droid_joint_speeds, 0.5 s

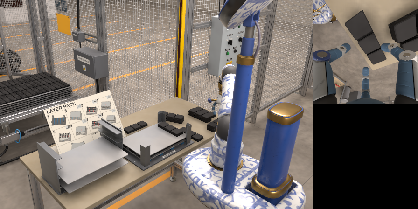R joints 54 61 4 58 -4 60 7, 431 -489 867, 0 -1 -100, 53 -85 1, 79, tips 0 -48 146, 41 24 147, -40 23 147. Torso joints 554. Base. Camera -571 1030 1773, 66 -62 -43, -68 -73 1

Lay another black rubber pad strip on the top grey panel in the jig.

[0.00, 0.07, 0.00, 0.01, 0.00, -0.08, -0.01, 0.35, 0.000, -0.010, 0.000, 0.011, 0.006, 0.000, -0.011, 0.007, 0.000, 0.000, 0.000, 0.000, 0.000]
